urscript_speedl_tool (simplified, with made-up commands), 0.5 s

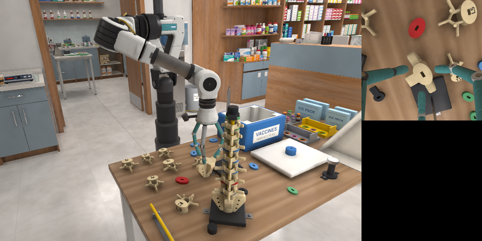R 86 476 833, 0 100 0, 30 0 95, 57, tips 0 -36 200, 30 17 200, -30 17 200. Base. Camera 566, -1 36 93, 100 3 0

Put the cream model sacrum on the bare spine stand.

speedl(in_tool([0.000, 0.000, 0.027, -0.01, 0.00, -0.01]), a=5)
rq_move(219)
set_thumb([0.000, 0.025, 0.000])
set_index([-0.019, -0.011, 0.000])
set_middle([0.019, -0.011, 0.000])
set_base([0.000, 0.000, 0.000])
